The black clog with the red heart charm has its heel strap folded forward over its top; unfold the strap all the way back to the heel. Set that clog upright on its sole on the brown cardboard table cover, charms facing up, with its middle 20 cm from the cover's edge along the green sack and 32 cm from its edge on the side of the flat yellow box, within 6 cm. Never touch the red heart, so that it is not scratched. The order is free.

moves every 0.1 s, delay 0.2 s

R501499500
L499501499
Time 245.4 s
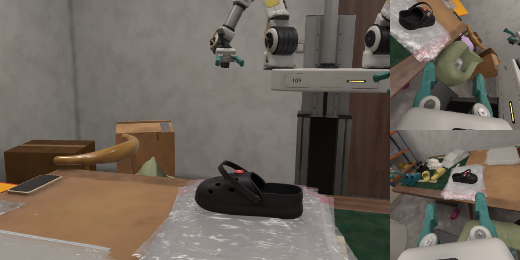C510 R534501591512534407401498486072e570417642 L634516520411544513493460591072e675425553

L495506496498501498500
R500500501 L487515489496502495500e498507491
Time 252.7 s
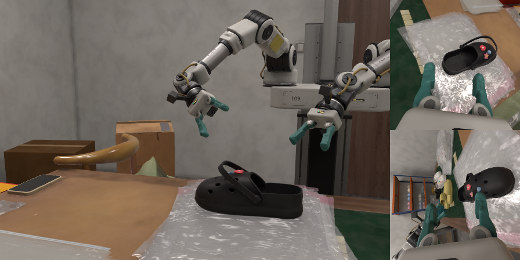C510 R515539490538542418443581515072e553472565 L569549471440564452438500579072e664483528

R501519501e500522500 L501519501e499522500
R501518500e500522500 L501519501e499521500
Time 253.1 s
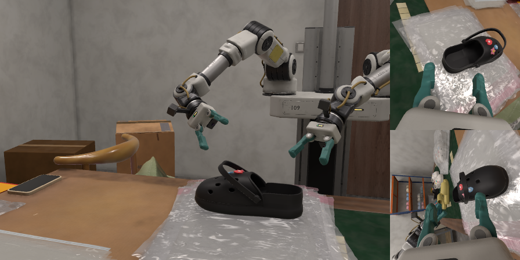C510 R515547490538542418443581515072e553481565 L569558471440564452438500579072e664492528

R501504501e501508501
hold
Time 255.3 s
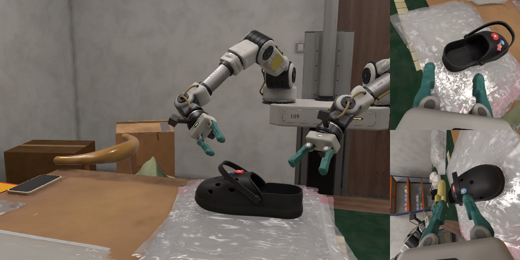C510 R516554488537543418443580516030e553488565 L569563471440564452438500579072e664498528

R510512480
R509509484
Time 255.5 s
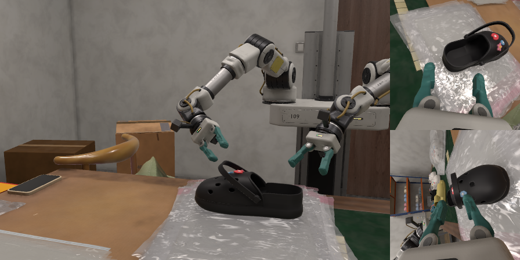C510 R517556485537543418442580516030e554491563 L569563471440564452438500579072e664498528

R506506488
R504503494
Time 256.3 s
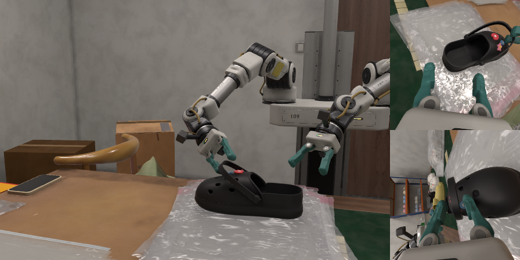C510 R521562476537543418443580516030e554497561 L569563471440564452438500579072e664498528

hold
hold
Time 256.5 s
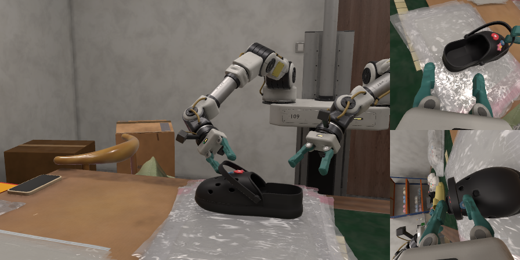C510 R521562476537543418443580516027e554497561 L569563471440564452438500579072e664498528

R501498501
R501492502
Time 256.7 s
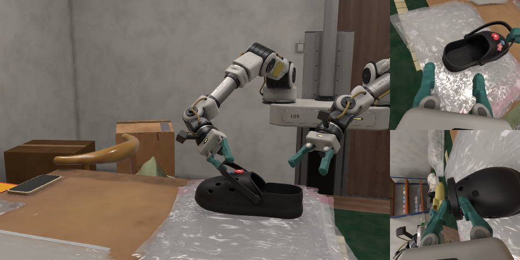C510 R521562476537543418443580516013e554497561 L569563471440564452438500579072e664498528

R502486504
R505482513
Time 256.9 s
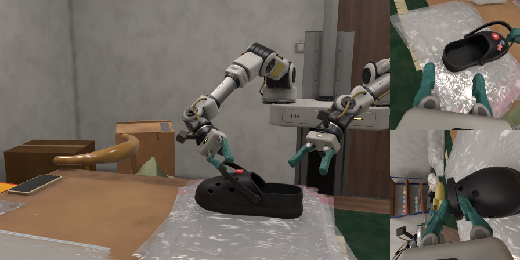C510 R521562476537543418443580517013e554497561 L569563471440564452438500579072e664498528

R508484522500501500500
R508495524 L499503499
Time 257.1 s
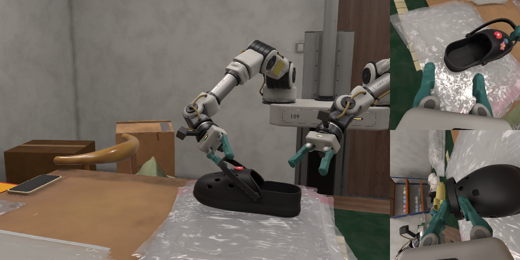C510 R521559476537543418443580517013e555495561 L568563471440564452438500579072e664498528

R507508520500501500500 L495509496
R504515512 L490518492501500500500
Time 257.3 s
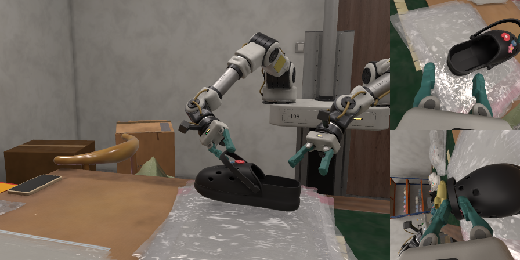C510 R523556480536543417443580517013e557489562 L568563471440564452438500579072e664498528

R502514506 L485522489
L483524487500500501500
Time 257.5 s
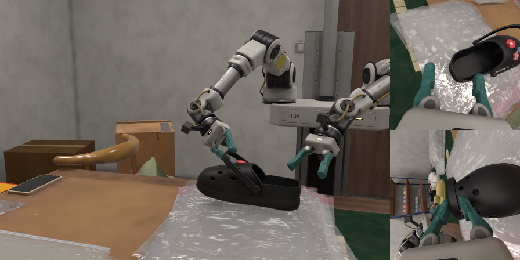C510 R524558485535543417443580518013e558487563 L567565470440564453438500579072e663499528

R501503501 L482522486
L486521489
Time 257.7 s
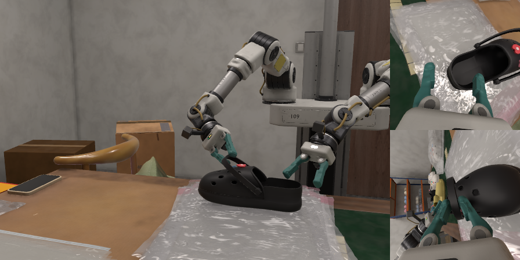C510 R524561486536542417444581517013e557488563 L563570467440565453438499579072e658503528

L490520492
L495517496
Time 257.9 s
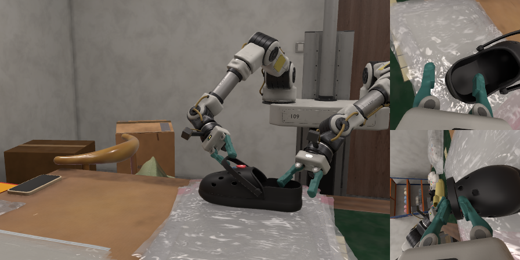C510 R524562486536543417444581518013e557488562 L560575464439564453438499579072e653509529

R501499500500500502500 L499512499
R504496499501499505500 L502510501
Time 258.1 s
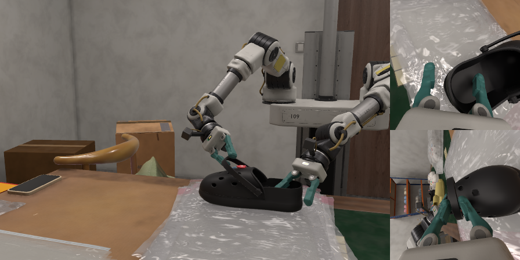C510 R524562486536543417444581518013e557489562 L558578463439564453438499579072e649515530

R505493498502499509500
R509489497503499514500
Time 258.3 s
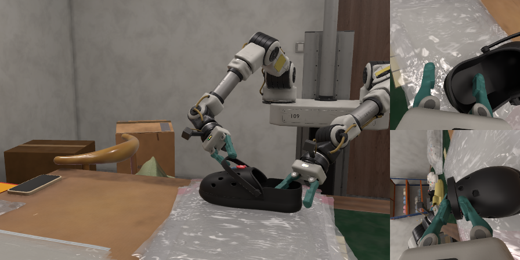C510 R524562486535543417444580518013e557489562 L558579462438564453438498579072e648517530

R512485496504499518500
R516484495505499520500
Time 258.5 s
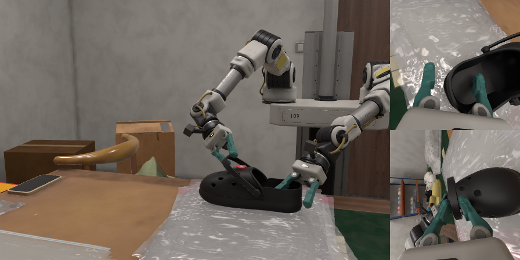C510 R525561486532548418438576520013e559487562 L558579462438563454438497579072e648517530

R517484494506499520500
R518485494506499520500
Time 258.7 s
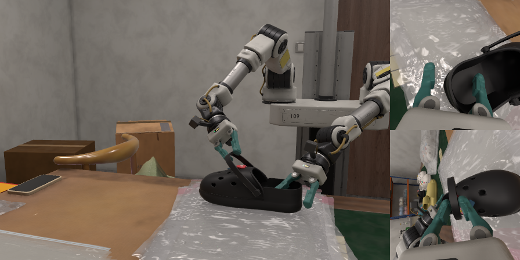C510 R527558485525554420429566523013e564482562 L558579462438563454438497579072e648517530

R519487494505498520500
R521489494505498520500
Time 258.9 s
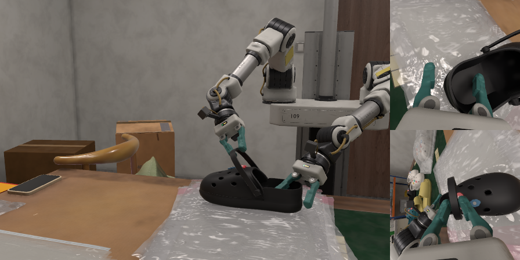C510 R530555484517561422420555526013e570478563 L558579462438563454438496579072e648517530

R521490494506499520500
R522491494506499520500
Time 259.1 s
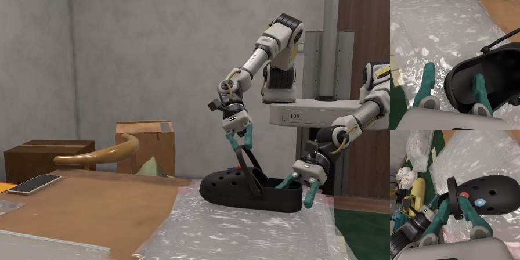C510 R533554484510564424415546527013e576474564 L558579462438563454438496579072e648517530

R522493493506499519500
R522495493506499520500
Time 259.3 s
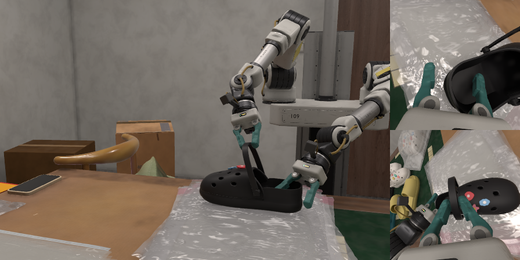C510 R537552482499569428409529529013e582471565 L558579462438563454438496579072e648517530

R522497494506499520500
R523499494506499520500
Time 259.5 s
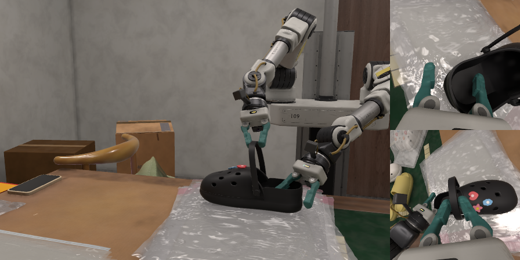C510 R540551481492571430406519529012e587470566 L558579463438563454438496579072e648517530

R523500494506499520500
R522502494506499519500
